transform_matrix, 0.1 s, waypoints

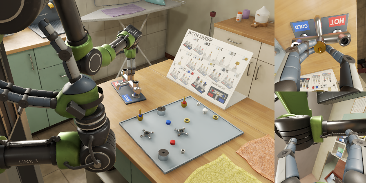R 75 -218 1464, -72 3 69, -69 2 -72, 126, tips 0 -75 146, 12 74 147, -12 74 147. L 329 638 979, -1 -1 -100, -8 100 -1, 22, tips 0 20 145, 12 -18 146, -12 -19 146. Base. Camera 219 -660 1666, 10 84 -53, 99 -11 0
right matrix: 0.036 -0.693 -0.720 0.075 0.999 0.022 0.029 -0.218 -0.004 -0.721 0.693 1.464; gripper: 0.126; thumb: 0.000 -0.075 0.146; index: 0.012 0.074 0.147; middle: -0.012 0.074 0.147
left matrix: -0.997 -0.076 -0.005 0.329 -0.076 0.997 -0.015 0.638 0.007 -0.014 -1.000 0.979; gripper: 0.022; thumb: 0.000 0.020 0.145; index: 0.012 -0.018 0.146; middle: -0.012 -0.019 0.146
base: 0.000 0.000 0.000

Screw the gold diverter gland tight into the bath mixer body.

right matrix: 0.041 -0.693 -0.720 0.076 0.999 0.027 0.032 -0.219 -0.003 -0.720 0.694 1.464
left matrix: -0.926 0.376 0.000 0.329 0.376 0.926 -0.002 0.637 -0.001 -0.002 -1.000 0.979; gripper: 0.008; thumb: 0.000 0.002 0.137; index: 0.012 -0.005 0.141; middle: -0.012 -0.006 0.141
base: 0.000 0.000 -0.001
